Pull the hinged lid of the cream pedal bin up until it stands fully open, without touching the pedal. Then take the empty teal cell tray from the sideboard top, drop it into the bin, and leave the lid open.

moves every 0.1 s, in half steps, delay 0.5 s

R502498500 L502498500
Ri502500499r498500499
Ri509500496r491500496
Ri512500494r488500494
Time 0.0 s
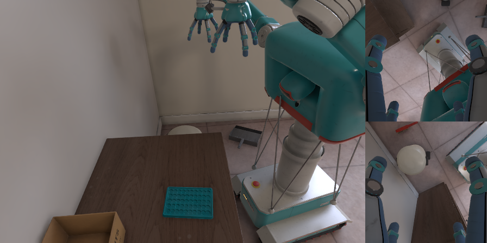C537 R517584520500600500525500403126t500427623i572500623m500572623r428500623e564556569 L533566429500600500475500597126t500573623i573500623m500427623r427500623e561526364

Ri520500487r480500487
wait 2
Ri506500496r494500496
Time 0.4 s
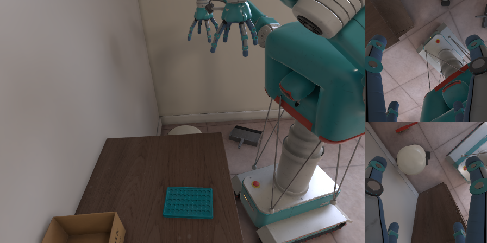C537 R518584520500600500525500403126t500427623i573500623m500572623r427500623e564556569 L533566429500600500475500597126t500573623i573500623m500427623r427500623e561526364

hold
hold
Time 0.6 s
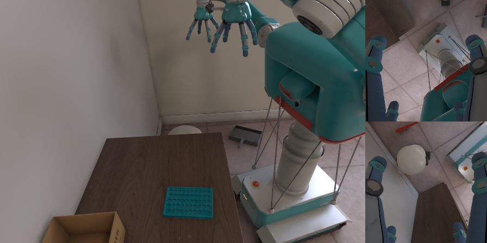C537 R518584520500600500525500403126t500427623i584500617m500572623r416500617e564556569 L533566429500600500475500597126t500573623i573500623m500427623r427500623e561526364

Li502500499r498500499
Li508500496r492500496
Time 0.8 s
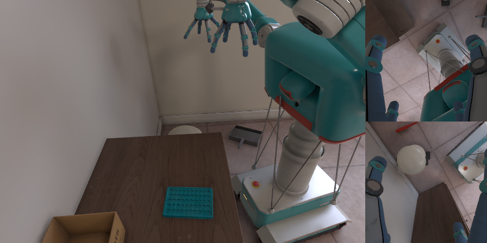C537 R518584520500600500525500403126t500427623i592500612m500572623r408500612e564556569 L533566429500600500475500597126t500573623i573500623m500427623r427500623e561526364

Li514500492r486500492
Li519500488r481500488
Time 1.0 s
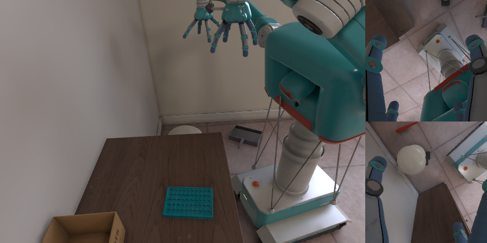C537 R518584520500600500525500403126t500427623i595500609m500572623r405500609e564556569 L533566429500600500475500597126t500573623i573500623m500427623r427500623e561526364

Li514500491r486500491
Li511500492r489500492
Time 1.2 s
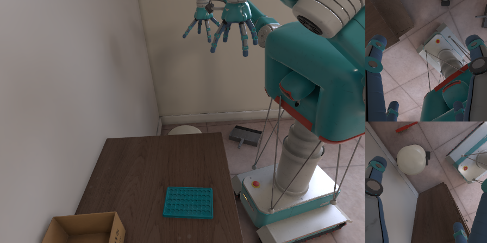C537 R518584520500600500525500403126t500427623i596500608m500572623r404500608e564556569 L533566429500600500475500597126t500573623i573500623m500427623r427500623e561526364

Li505500496
Li503500497
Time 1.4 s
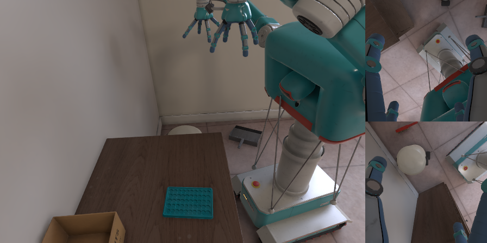C537 R518584520500600500525500403126t500427623i596500608m500572623r404500608e564556569 L533566429500600500475500597126t500573623i577500621m500427623r423500621e561526364

Rt500501500m500499500 Lt500499500m500501500
R499506506t500509500m500491500 Lt500491500m500509500
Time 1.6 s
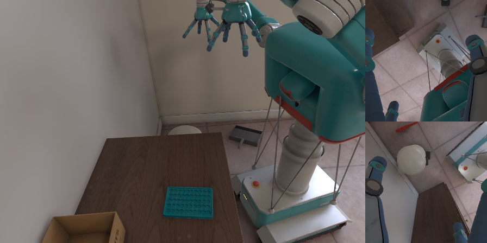C537 R518584520500600500525500403126t500427623i596500608m500572623r404500608e564556569 L533566429500600500475500597126t500573623i588500614m500427623r412500614e561526364

R494518513500498500500t500512500m500488500 Lt500488500m500512500
R491538523502492496500t500511500m500489500e491542511 Lt500489500m500511500
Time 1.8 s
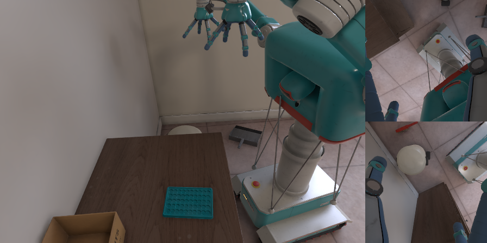C537 R518584520500600500525500403126t500427623i596500608m500572623r404500608e564556569 L533566429500600500475500597126t500573623i595500610m500427623r405500610e561526364

R490554531505482491500t500508499m500490499e499534510 Lt500492500m500511500
R490566537508474487500t500506500m500490500e507520509 Lt500494500m500511500
